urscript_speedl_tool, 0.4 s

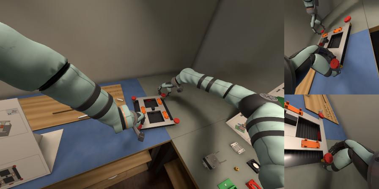R 169 435 496, 1 100 0, -84 1 54, 38, tips 12 14 104, 20 65 105, 5 65 106. L 2 434 252, 1 100 -1, -47 0 -88, 38, tips 12 -14 104, 20 -65 105, 6 -65 106. Base. Head -12 30. Camera 483, 3 66 75, 100 -4 0

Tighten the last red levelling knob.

speedl(in_tool([0.000, 0.001, 0.000, -0.02, 0.00, -1.33]), a=5) # right
rq_move(135) # right
set_thumb([0.000, 0.000, 0.000]) # right
set_index([0.000, 0.000, 0.000]) # right
set_middle([0.000, 0.000, 0.000]) # right
speedl(in_tool([-0.003, 0.000, 0.000, -0.01, -0.01, -1.34]), a=5) # left
rq_move(134) # left
set_thumb([0.000, 0.000, 0.000]) # left
set_index([0.000, 0.000, 0.000]) # left
set_middle([0.000, 0.000, 0.000]) # left
set_base([0.000, 0.000, 0.000])
set_head([0.00, 0.00])
